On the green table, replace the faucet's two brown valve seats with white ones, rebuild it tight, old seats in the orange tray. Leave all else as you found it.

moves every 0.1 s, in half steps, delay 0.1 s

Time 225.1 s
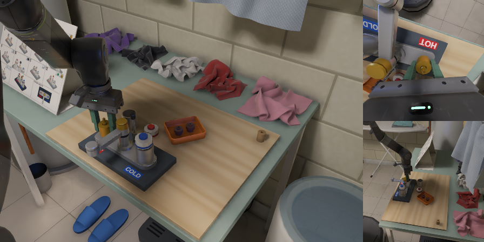C537 R446637418500600500412500548037e433505363

R501500498500608500500
R502500499500608500500
R502500499500608500500
R502500499500608500500
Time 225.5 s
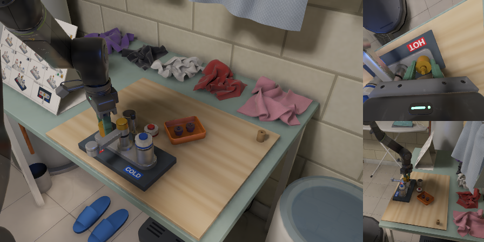C537 R446637418500600500465500594037e433505363

R502500499500610500500
R502500499500610500500
R502500499500608500500
R501500498500608500500
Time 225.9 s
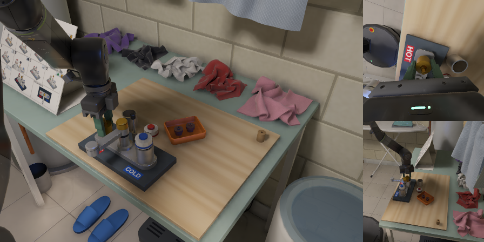C537 R446637418500600500545500589037e433505363

R501500498500608500500
R502500499500608500500
R502500499500610500500
R502500499500610500500
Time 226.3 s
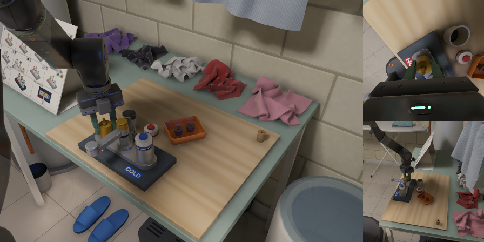C537 R446637418500600500596500528037e433505363

R501500498500608500500
R501500498500608500500
R501500498500610500500
R501500498500610500500
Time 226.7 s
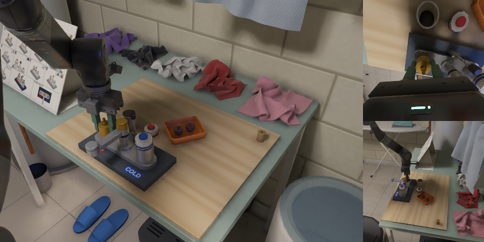C537 R446637418500600500586500449037e433505363

R501500498500608500500
R501500498500608500500
R501500498500610500500
R501500498500610500500
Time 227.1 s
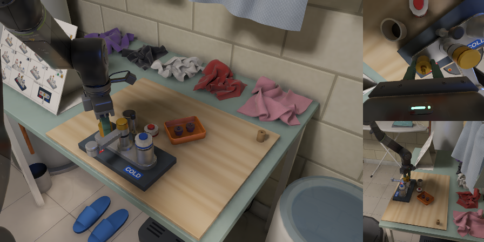C537 R446637418500600500521500402037e433505363

R501500498500608500500
R501500498500608500500
R501500498500608500500
R501500498500608500500
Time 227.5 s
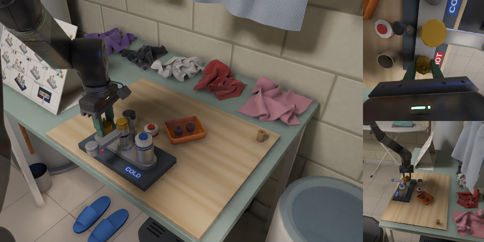C537 R446637418500600500443500418037e433505363

R501500498500610500500
R501500498500602500510
R501500498500562500509
R501500498500522500500
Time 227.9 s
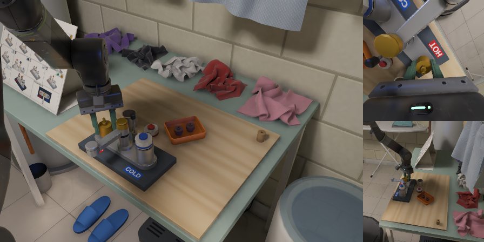C537 R446637418500600500404500472037e433505363

hold
hold
hold
R502498499500492500500
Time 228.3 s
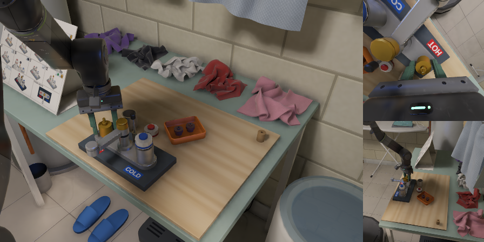C537 R446637418500600500403500474046e433505363

R502498499500454500500
R501498498500414500500
R501500498500396500500
R501500498500392500500
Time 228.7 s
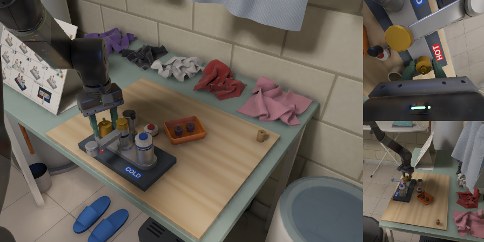C537 R446637418500600500431500428046e433505363

R501498498499390502500
R501498498499390502500
R501500498502392501500
R501500498502392501500
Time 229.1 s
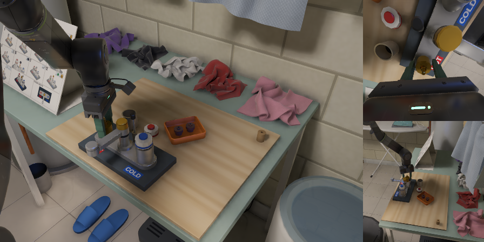C537 R446637418500600500506500400046e433505363

R501498498500392500500
R502498501500392500500
R500498500500392500500
R501500498500392500500
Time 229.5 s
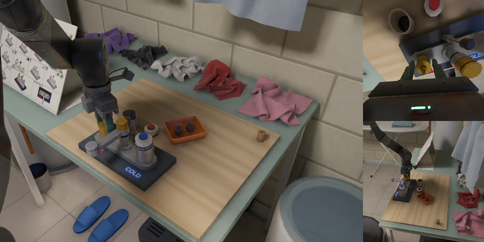C537 R446637418500600500577500436046e433505363

R501500498500390500500
R501500498500390500500
R501498498500392500500
R501498498500392500500
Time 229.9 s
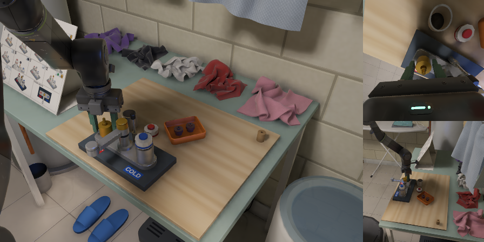C537 R446637418500600500599500513046e433505363

R502498499500392500500
R502500499500392500500
R501500498500390500500
R501498498502390501500
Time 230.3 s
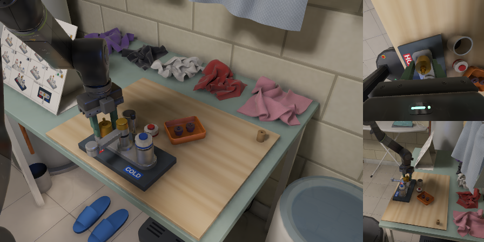C537 R446637418500600500558500582046e433505363

R501498498502392501500
R501498498500392500500
R501500498500392500500
R501500498500392500500
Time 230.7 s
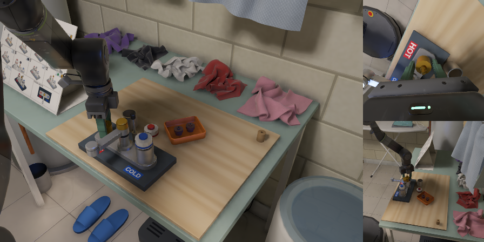C537 R446637418500600500480500598046e433505363

R501498498500390500500
R501498498500390500500
R501498498502392501500
R501500498502400501500
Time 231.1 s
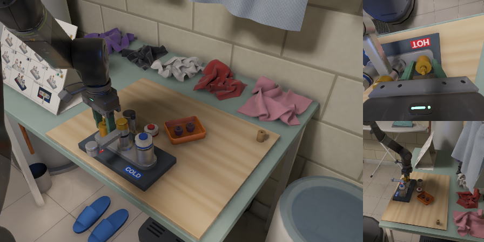C537 R446637418500600500414500552046e433505363

R501500498500436500500
hold
R502498499
R502498499500500500476
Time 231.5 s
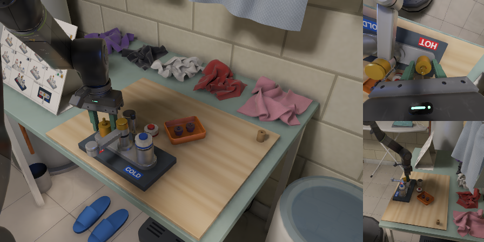C537 R446637418500600500403500526046e433505363

hold
hold
hold
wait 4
R501498498500546500500
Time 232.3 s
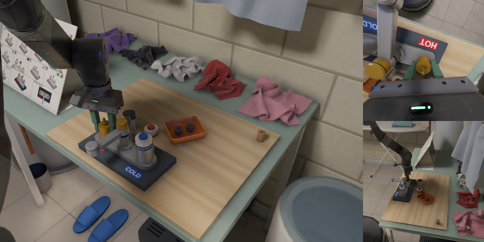C537 R446637418500600499403500525037e433505363

R501498498500590500500
R501498498500604500500
R501498498500606500500
R501498498500606500500
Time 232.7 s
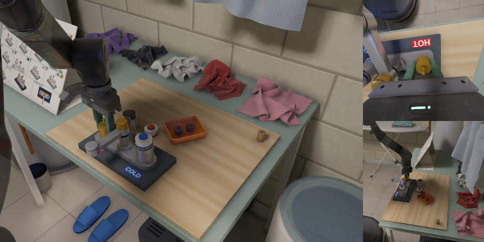C537 R446637418500600500437500577037e433505363

R501498498500606500500
R501498498500606500500
R501498498500606500500
R501498498500606500500
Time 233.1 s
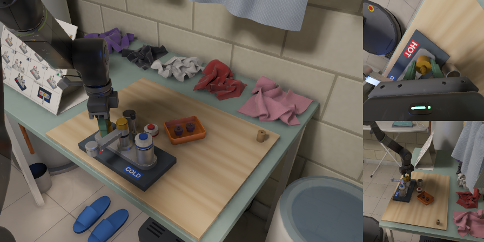C537 R446637418500600500512500599037e433505363

R501498498500606500500
R501498498500606500500
R501498498500608500500
R501500498500608500500
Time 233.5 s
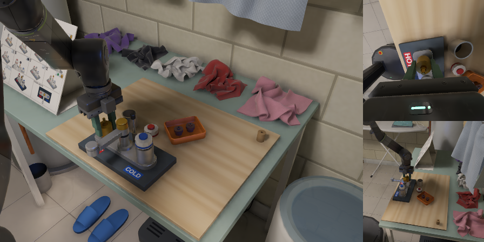C537 R446637418500600500580500560037e433505363

R501500498500606500500
R501500498500606500500
R501500498500606500500
R502500499500606500500
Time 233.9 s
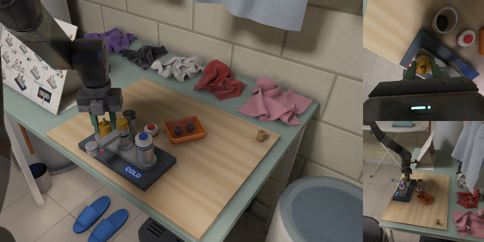C537 R446637418500600500599500484037e433505363

R502498499500602500500
R502498499500580500500
R502498499500556500500
R502498499500546500500
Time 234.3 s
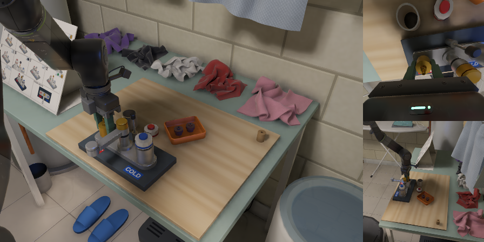C537 R446637418500600500565500424037e433505363

R502498499500544500500
R502498499500544500500
R502498499500544500500
R502498499500542500500
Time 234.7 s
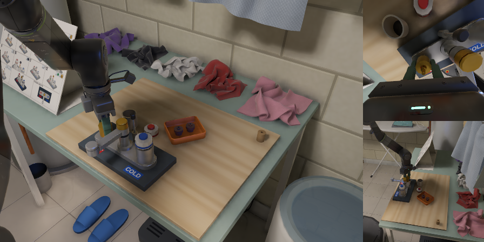C537 R446637418500600500540500408037e433505363

R502498499500542500500
R502498499500544500500
R502498499500544500500
R502498499500544500500
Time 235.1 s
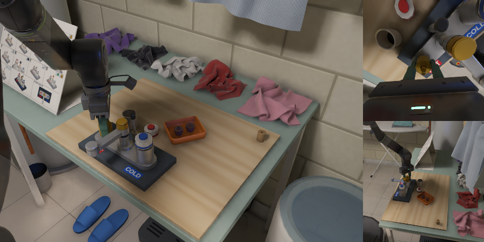C537 R446637418500600500508500400037e433505363

R502498499500544500500
R502498499500534500500
R501498498500486500500
hold
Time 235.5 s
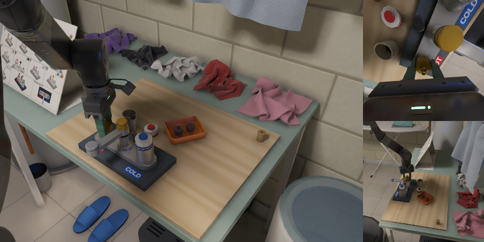C537 R446637418500600500486500401037e433505363

hold
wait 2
R501500498500498500511
hold
hold
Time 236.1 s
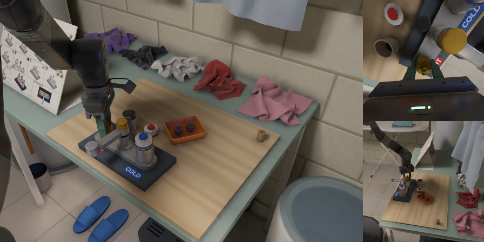C537 R446637418501600500494500400037e433505363

hold
hold
R501498498
R501492498
R501480498
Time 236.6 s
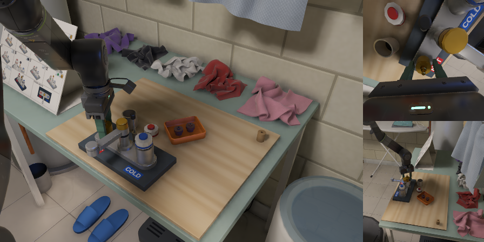C537 R446637418501600500495500400048e433505363

R501464498500498500500
R501448498500494500500
R503442503500486500515
R507448510500474500500
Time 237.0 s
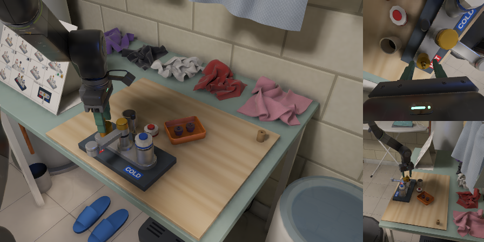C537 R446629418501600500498500400048e433500358

R512466522500466500500
R520484533500462500500
R524498538499460502500
R524508538499462502500
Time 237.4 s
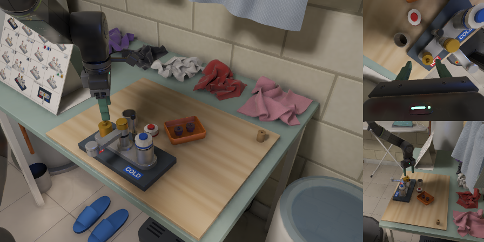C537 R449623424500600500524500403063e436501359

R522516538500462500500
R521518537502462501500
R521520535502462501500
R521522535500462500500
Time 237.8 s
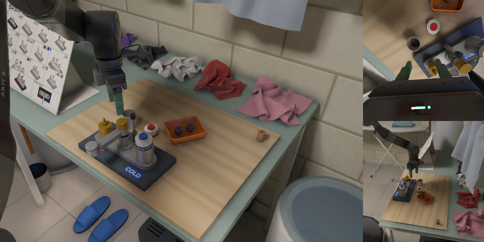C537 R455627433500600500554500416063e438507365

R520524533500462500500
R518528530500462500500
R516528525500466500500
R510524515502474501500
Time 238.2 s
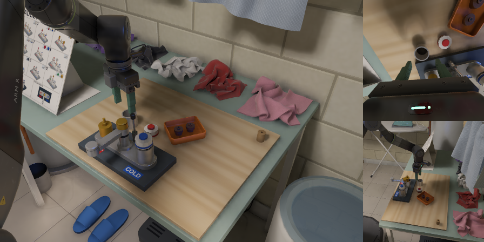C537 R458632440500600499574500432063e440515372

R505516505502482501500
hold
hold
hold
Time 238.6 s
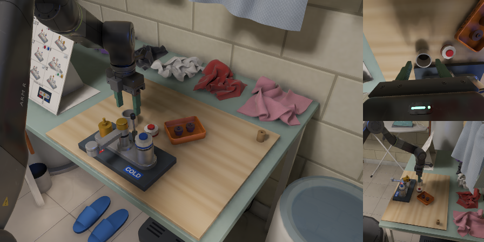C537 R459635442499600500581500441063e441516373

hold
R501512498
R501526498
R501538498
R501542496501502498500
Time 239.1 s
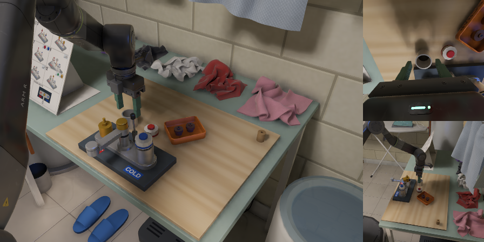C537 R459639442499600500581500441063e441519376

R501534496
R501520498
R501508498
hold
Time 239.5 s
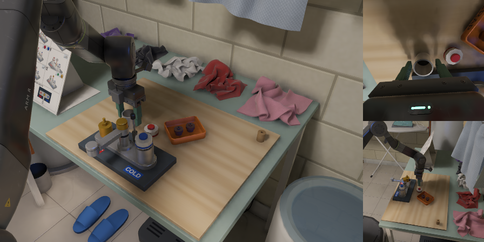C537 R459646441500600500580500440063e441522378

hold
R501498498500500500478
hold
hold
hold
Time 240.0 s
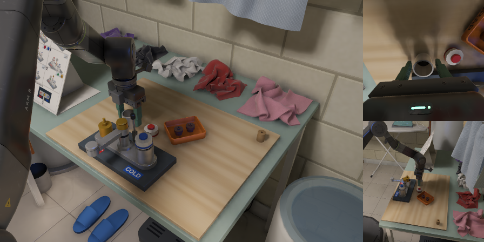C537 R459646441500600500580500440047e441522378

hold
hold
R501498498502500501492
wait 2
R500484500
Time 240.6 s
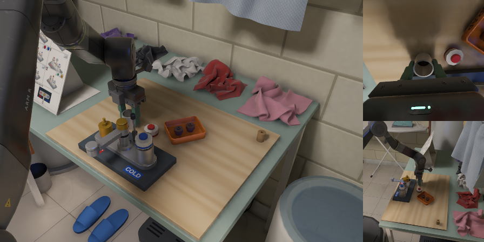C537 R459646441500600500580500440047e441522377

R499466498
R496438491
R491418481
R479408463
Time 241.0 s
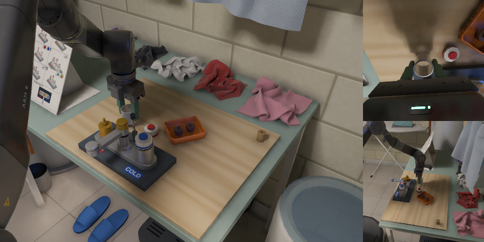C537 R459637441500600501580500440047e440514372

R468414443
R462426429
R461440424
R463460433
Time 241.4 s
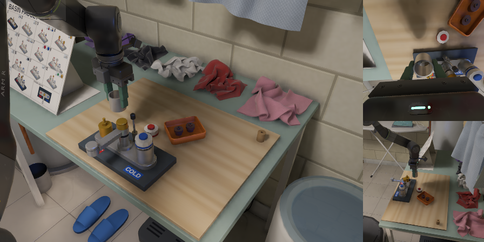C537 R452619428500600501580500440047e436499357

R470480446
R483506466
R492528483
R500532494
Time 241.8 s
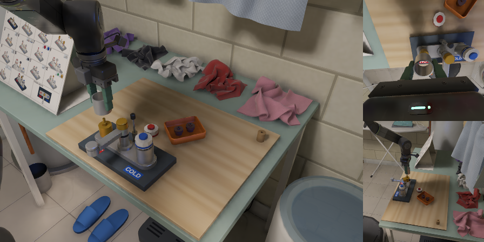C537 R446617418500600501580500440047e434496352

R501524498
R501512498
R501504498
hold
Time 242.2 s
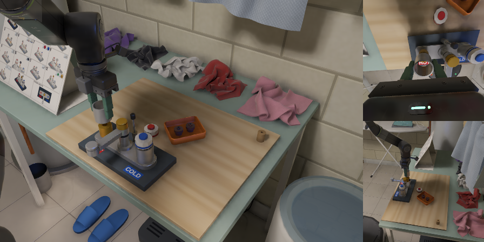C537 R446622418500600500580500440047e434497354

hold
R502508499
R502518499
R501524498
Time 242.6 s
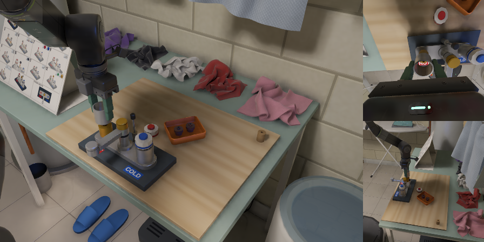C537 R446624418500600500580500440047e434498355

R501524498
R501524498
R501526498
R501532498
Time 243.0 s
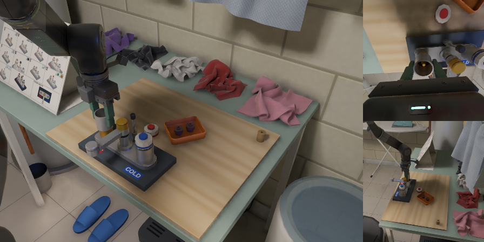C537 R446630418500600500580500440047e433501359

R501534498
R501528498
R501520498
R501510498
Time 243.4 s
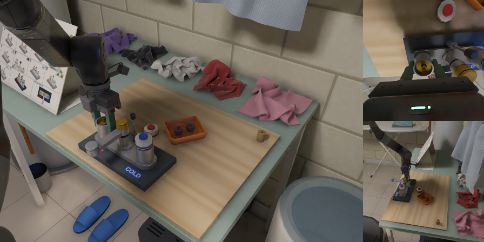C537 R446637418500600500580500440047e433504363

hold
hold
R502500499500500500510
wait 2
R501500498
hold
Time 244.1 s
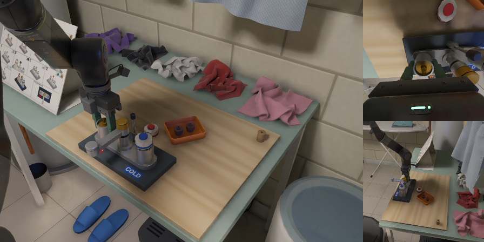C537 R446637418500600500580500440057e433505363

hold
R501492498
R501480498
R501458498
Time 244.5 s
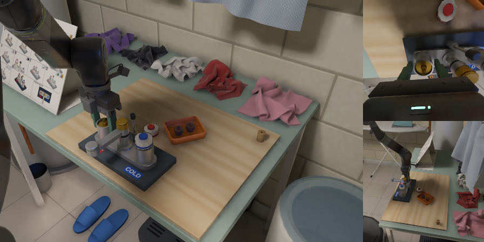C537 R446635418500600500580500440057e433504362

R502434499
R513424504500500500503
R535428514
R561446526
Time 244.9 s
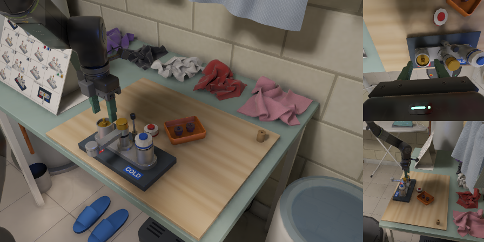C537 R450620420500600500580500440057e436497355

R582466534
R591492537
R590518536
R575546530
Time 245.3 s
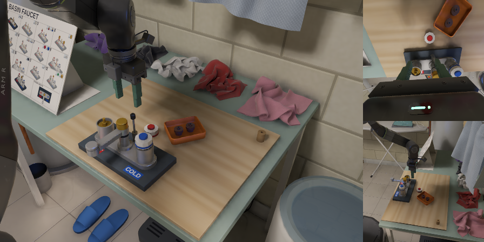C537 R468618428500600500580500440060e445501359

R554572522500500500500
R534580514
R517574505
R506554500
